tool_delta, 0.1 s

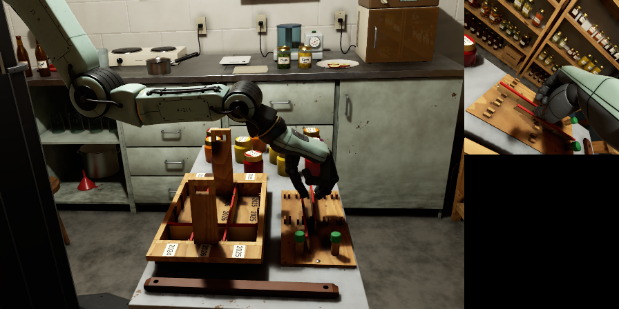R 157 457 871, 10 100 -1, 99 -10 -9, 14, tips 19 40 149, 30 73 150, 9 73 150, -13 48 79. Base. Camera 531, -2 38 92, 100 5 0

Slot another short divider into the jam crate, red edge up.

R518503503501501500501t500500500i500500500m500500500r500501500 B500500500
